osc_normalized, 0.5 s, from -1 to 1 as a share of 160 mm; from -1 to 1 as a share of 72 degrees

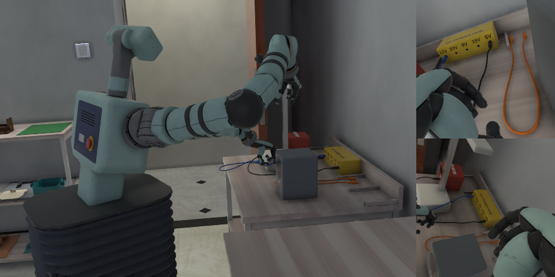R 508 -334 330, -13 25 -96, 98 14 -10, 37, tips 13 5 95, 13 74 96, 5 37 62. L 588 -174 66, -3 -39 -92, -99 12 -2, 12, tips 14 -22 90, 15 -57 92, 5 -37 63. Base. Camera -387 -1268 574, 52 81 -26, 83 -55 -6

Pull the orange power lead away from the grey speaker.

[0.000, 0.000, 0.000, 0.000, 0.000, 0.000, 0.07, 0.000, 0.000, 0.000, 0.000, 0.000, 0.000, 0.000, 0.000, 0.000, -0.025, -0.124, -0.098, 0.019, 0.010, -0.058, 0.70, 0.000, 0.000, 0.000, 0.000, 0.000, 0.000, 0.000, 0.000, 0.000, 0.000, 0.000, 0.000]
